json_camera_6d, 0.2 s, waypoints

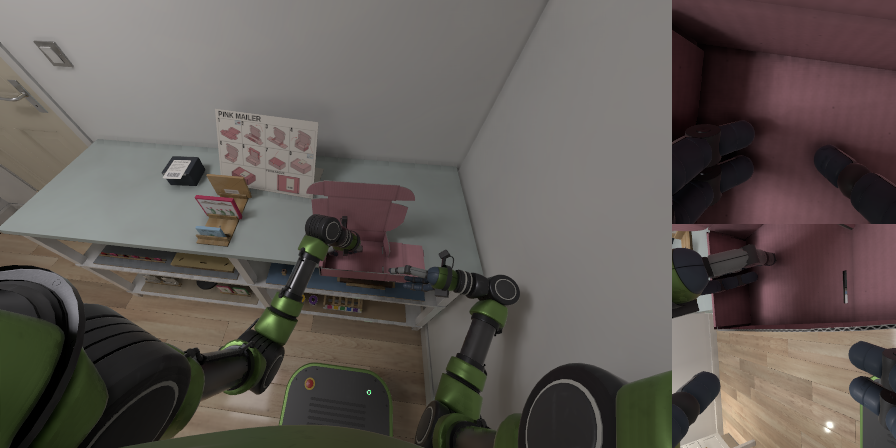R 193 155 723, -75 9 66, 61 48 63, 77, tips 0 -47 145, 12 46 147, -12 47 147. L 26 96 873, -4 35 93, 100 6 2, 35, tips 0 27 145, 12 -26 147, -12 -25 146. Base. Head 7 54. Camera 1586, 0 -58 -81
{"right": {"position": [0.193, 0.155, 0.723], "rotation": [0.261, -0.874, 0.410, 0.613, 0.479, 0.628], "gripper": 0.077, "thumb": [0.000, -0.047, 0.145], "index": [0.012, 0.046, 0.147], "middle": [-0.012, 0.047, 0.147]}, "left": {"position": [0.026, 0.096, 0.873], "rotation": [0.050, -0.933, 0.356, 0.998, 0.062, 0.021], "gripper": 0.035, "thumb": [0.000, 0.027, 0.145], "index": [0.012, -0.026, 0.147], "middle": [-0.012, -0.025, 0.146]}, "base": [0.000, 0.000, 0.000], "head": [0.121, 0.948]}

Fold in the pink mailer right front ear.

{"right": {"position": [0.191, 0.176, 0.748], "rotation": [0.223, -0.870, 0.439, 0.557, 0.483, 0.675], "gripper": 0.077, "thumb": [0.000, -0.047, 0.145], "index": [0.012, 0.046, 0.147], "middle": [-0.012, 0.046, 0.147]}, "left": {"position": [0.026, 0.104, 0.884], "rotation": [0.054, -0.930, 0.365, 0.997, 0.073, 0.038], "gripper": 0.056, "thumb": [0.000, 0.044, 0.148], "index": [0.012, -0.026, 0.147], "middle": [-0.012, -0.032, 0.148]}, "base": [0.000, 0.000, 0.000], "head": [0.118, 0.948]}
